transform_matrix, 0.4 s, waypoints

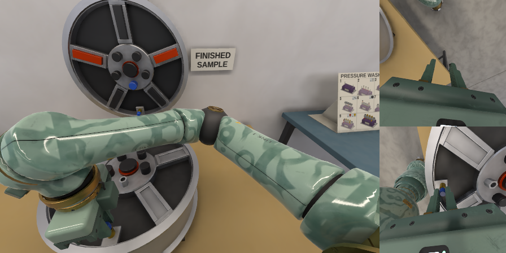R 387 30 198, 0 -1 -100, 95 -31 0, 14. L 385 423 268, -1 0 -100, -28 96 0, 35. Base. Head -32 34. Camera 187 -46 528, 71 -44 -56, -52 -85 0
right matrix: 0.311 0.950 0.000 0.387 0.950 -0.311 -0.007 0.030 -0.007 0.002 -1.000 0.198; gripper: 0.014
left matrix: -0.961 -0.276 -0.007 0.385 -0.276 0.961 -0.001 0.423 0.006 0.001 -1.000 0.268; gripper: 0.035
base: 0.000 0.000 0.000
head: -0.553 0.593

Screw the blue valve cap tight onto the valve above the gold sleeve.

right matrix: 0.494 0.869 -0.002 0.387 0.869 -0.494 -0.006 0.030 -0.006 0.001 -1.000 0.196; gripper: 0.000
left matrix: -0.961 -0.276 -0.006 0.385 -0.276 0.961 0.000 0.423 0.006 0.001 -1.000 0.269
